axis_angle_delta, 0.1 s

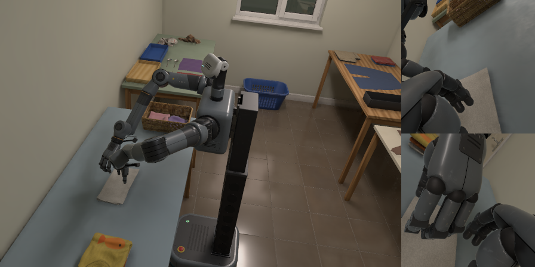R 554 153 903, 4 6 -100, 31 95 7, 50, tips 17 14 124, 27 79 124, 6 80 125, -16 80 121. L 465 205 898, -3 4 -100, -31 95 5, 49, tips 17 -13 124, 27 -79 125, 6 -80 124, -16 -80 121. Base. Camera -18 1423 2098, 7 -82 -57, -98 -15 9

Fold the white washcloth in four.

right position: 1.0 1.9 -0.7; rotation: -0.26 0.10 0.96 5.7; gripper: 5.0; thumb: 0.0 0.0 0.0; index: 0.0 0.0 0.0; ring: 0.0 0.0 0.0
left position: 0.4 -1.2 -0.7; rotation: -0.13 -0.06 -0.99 7.6; gripper: 5.0; thumb: 0.0 0.0 0.0; index: 0.0 0.0 0.0; ring: 0.0 0.1 0.0
base: 0.0 0.0 0.0
